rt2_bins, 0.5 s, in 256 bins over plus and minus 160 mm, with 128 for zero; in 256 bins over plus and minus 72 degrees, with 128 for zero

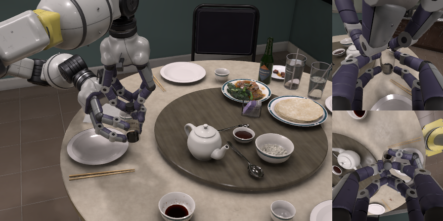R 793 -24 1005, 5 5 -100, -98 17 -4, 22, tips 29 -24 234, 29 24 234, -29 9 233, -29 -10 233. L 786 -53 913, 58 -76 -30, -79 -61 0, 38, tips 30 31 233, 29 -33 234, -29 -33 234, -29 32 234. Camera 776 -1159 1683, 10 84 -54, 99 -12 0

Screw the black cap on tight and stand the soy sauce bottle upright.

0 140 121 129 131 125 65 246 128 128 128 128 128 128 128 128 128 128 128 128 128 128 128 128 128 128 226 128 128 128 128 128 128 128 128 128 128 128 128
